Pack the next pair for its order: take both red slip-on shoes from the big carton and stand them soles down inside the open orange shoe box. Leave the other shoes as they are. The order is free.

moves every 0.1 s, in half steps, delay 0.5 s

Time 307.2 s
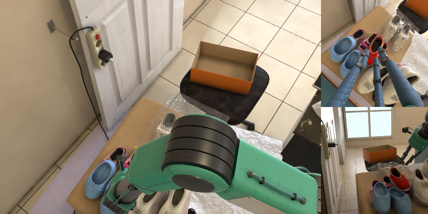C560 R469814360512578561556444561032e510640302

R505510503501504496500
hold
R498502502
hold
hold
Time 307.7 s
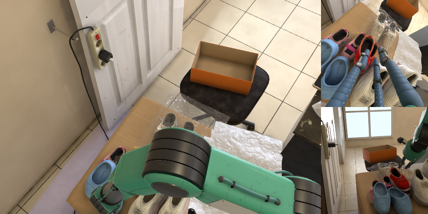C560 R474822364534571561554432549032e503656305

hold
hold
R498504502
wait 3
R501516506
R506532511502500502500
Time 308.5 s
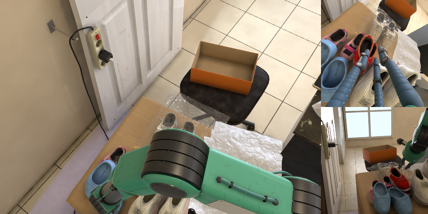C560 R474823364535570562554431549032e502657305

R509546515503498504500
R509548517503498504500
R510544519502498502500
R510538519
R507532517
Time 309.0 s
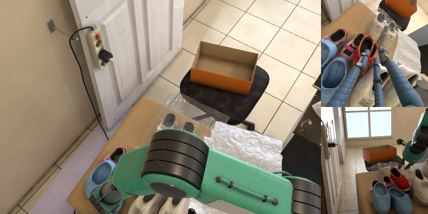C560 R475825365535570562554431548032e502659306

R507530517
R507524515
R505518513
R501510506
hold
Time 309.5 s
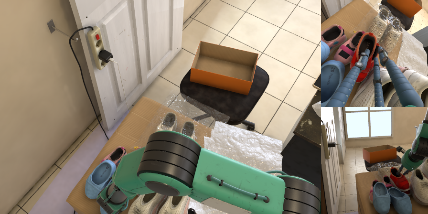C560 R477836370533570564554431548032e499668310

hold
R498502502500500502482
hold
R498502500
hold
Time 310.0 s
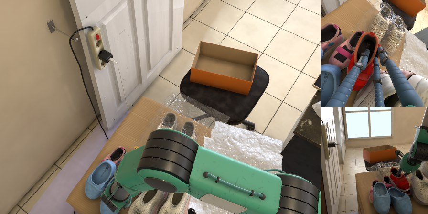C560 R479841373533570564554431548032e499671312

hold
hold
R498502500500500500492
R498502500500500500492
R498502500500500500492
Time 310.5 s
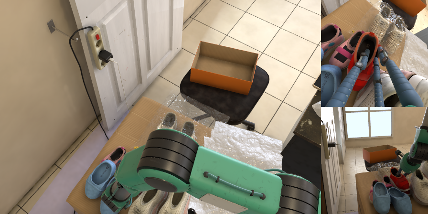C560 R479841373532570564555431547022e499671312

hold
hold
hold
R500484508
R501464514
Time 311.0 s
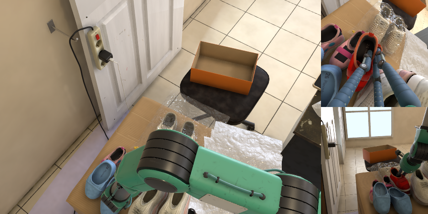C560 R479841373532570564555431547015e499671312

R504450520498500500500
R509446525498498498500
R517444537494494499500
R530446549488488500500
R545452563484484501500
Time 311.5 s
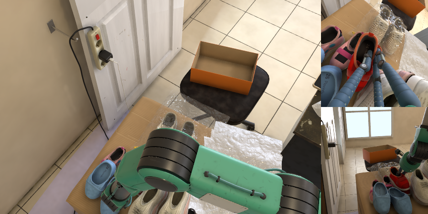C560 R479837375532570564555431547015e501668312

R553460573482480503500
R557474583480478504500
R559486582479478506500
R561494584481480506500
R563496584481480506500
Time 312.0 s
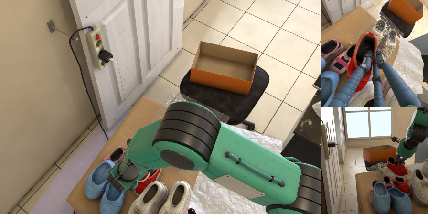C560 R485822386526575561550436558015e512650322

R561502584483478505500
R561504586483478507500
R561506584485478509500
R561504586488478510500
R561502584490476512500
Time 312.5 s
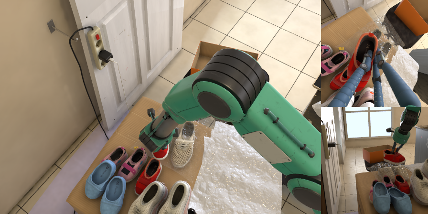C560 R502818409511587549539451578014e533637343

R559502586490476512500
R559502586492476512500
R559504584494476511500
R556502581496476511500
R549500576498478511500
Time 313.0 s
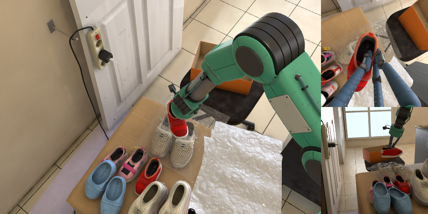C560 R519819433494593537523465591014e555635364

R549502576500476510500
R554502581502474510500
R559504586502472512500
R562502588504468511500
R561502586506468511500
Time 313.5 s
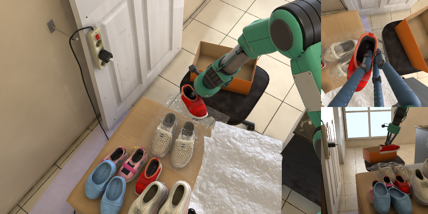C560 R535820455476593529505471596014e577639380

R561502586508468511500
R561504586510466508500
R559504584512466508500
R556504581513468506500
R555504577513468506500
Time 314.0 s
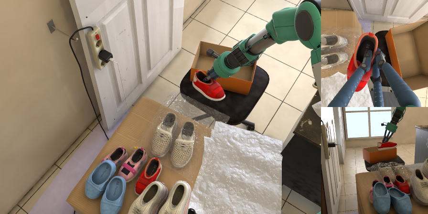C560 R551820478459589522480468593014e597649393

R550504568513472504500
R541502555513476502500
R528502541510482500500
R517502527506488501500
R511502514
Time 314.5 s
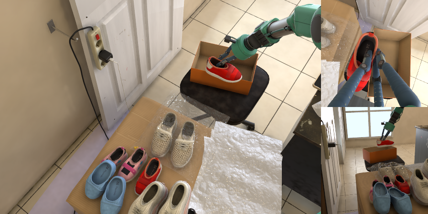C560 R567821501447584515454457578014e614666403

hold
R498502502500500500500
R498502502
hold
R494510501
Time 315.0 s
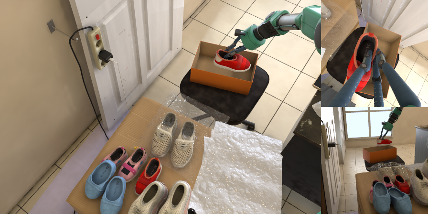C560 R574821511444582512444451567014e620676406

R486528503
R481552506
R481570506500502502500
R485582505
R493586503
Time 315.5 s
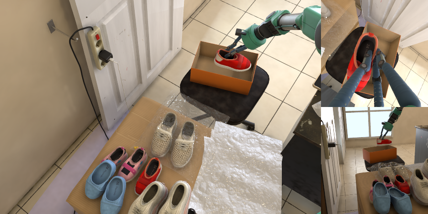C560 R574822511444582513444451567014e620677407

R498582502
R500576500
R500564500
R500550500
R500538500
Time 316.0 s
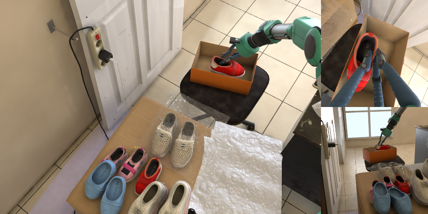C560 R570841512443581512444451567015e617694410

R498528500
R498522500500500500515
hold
hold
hold
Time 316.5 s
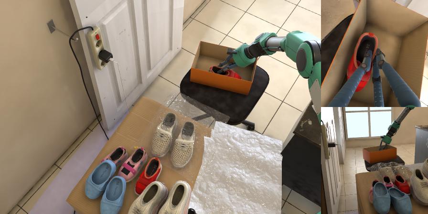C560 R570856512443581513444451567014e617709410

hold
hold
hold
hold
hold
hold
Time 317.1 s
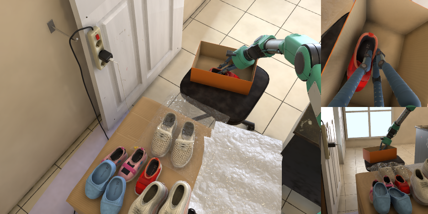C560 R570859512443581513444451567014e617711410

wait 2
R508484498
R516466497
R522446498
R523440494
R523420494
R519408492498500498503
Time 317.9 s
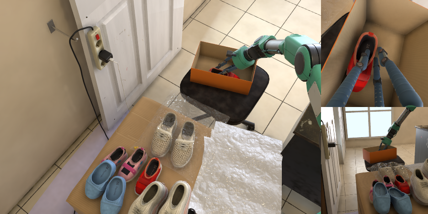C560 R570859512443581513445451567030e618710410

R507404484496506499500
R495410474494514499500
R476440460491524498500
R460474449491530498500
R452498442490534500500
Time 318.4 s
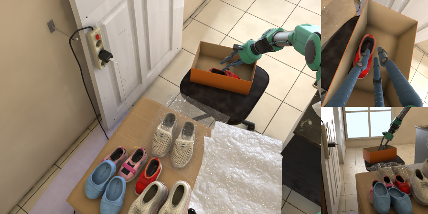C560 R577841511443581514445450567030e622689409

R453500444490536500500
R451504444490534500500
R451506444490534500500
R455506446492536500500
R453504444492536500500
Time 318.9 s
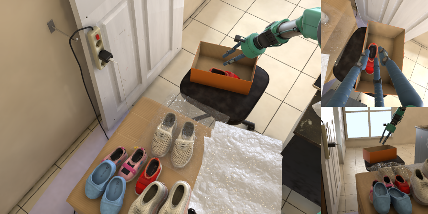C560 R572824501447582521460454580033e615665402

R453502444492536502500
R451504444493534503500
R453506444493534503500
R453504444493536503500
R453504444493536503500
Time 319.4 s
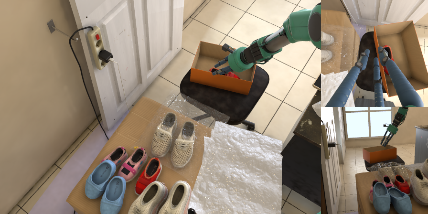C560 R559825485456584531491462592033e602653395

R451504446494536503500
R453504446495534505500
R456504449495534505500
R467502468496524503500
R480502481498514502500
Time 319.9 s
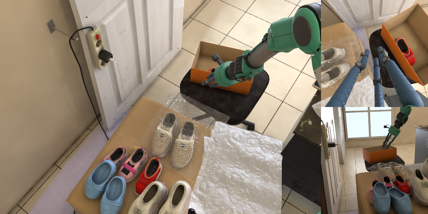C560 R546825469465586538524468592033e588648385

R490502488498510502500
R490504488498508500500
R488502490500508500500
R489502486500508502500
R489502484500508502500
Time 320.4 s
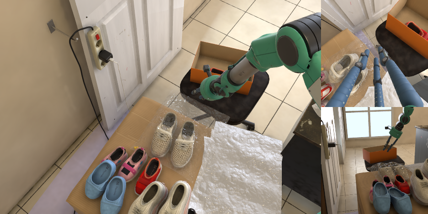C560 R536826457473586544550473583033e579648373

R490504488500508500500
R489502486500508500500
R483502477500512502500
R479506474499516504500
R478504470499518504500e501526451
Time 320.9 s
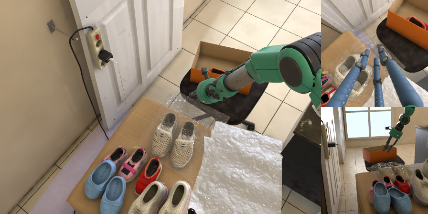C560 R533826453475586545556475579033e582656357

R476504472501520504500e488502472
R474504468501520504500e482498479
R471504467499522504500e479498477
R469504465499524504500e478498480
R465504458501528506500
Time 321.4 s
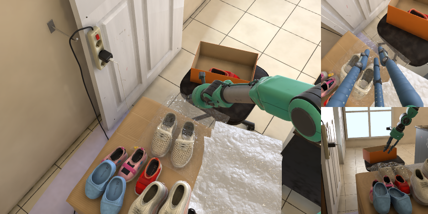C560 R529826448479586546564477573033e588669339

R458504449502534508500
R453506444502536508500
R453506444502536508500
R453504444502536508500
R453504446502536508500
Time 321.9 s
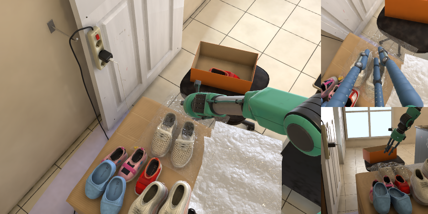C560 R521826438486585551580480556033e581669330

R453506444503536507500
R453506444503536507500
R453504444505534507500
R452506442505534505500
R447510437505534507500
